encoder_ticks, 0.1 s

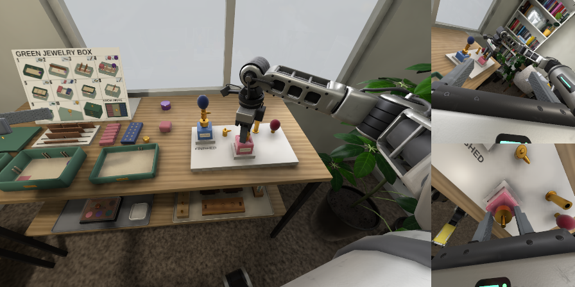R joints 65 48 -66 93 -107 96 -7, 476 -261 865, -1 -1 -100, 73 -68 0, 42. L joints 27 40 2 101 -56 84 -27, 423 190 1085, 6 -100 -7, -90 -9 42, 110. Torso joints 380. Camera 116 -27 1254, 65 -23 -72, -34 -94 0
2786,2593,1302,3103,836,3144,1971,42,2356,2498,2073,3202,1408,3006,1741,110,380

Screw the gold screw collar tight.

2802,2596,1280,3097,852,3131,1640,42,2356,2498,2073,3202,1408,3006,1741,110,380
